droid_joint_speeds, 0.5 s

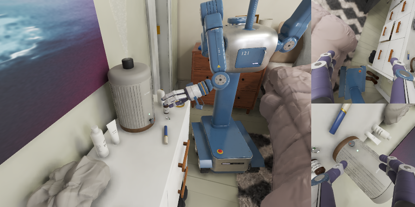R joints 139 12 102 -90 -73 102, 543 -512 969, 4 -91 -40, 65 -28 70, 76, tips 0 -47 146, 12 46 147, -12 46 147. L joints 171 12 100 12 -50 85, 569 195 1120, 37 -32 -87, 2 -94 35, 126, tips 0 75 145, 12 -74 147, -12 -74 147. Torso joints 630. Camera 1166 -520 1368, -84 -7 -54, -4 100 -7

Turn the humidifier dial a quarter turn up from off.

done
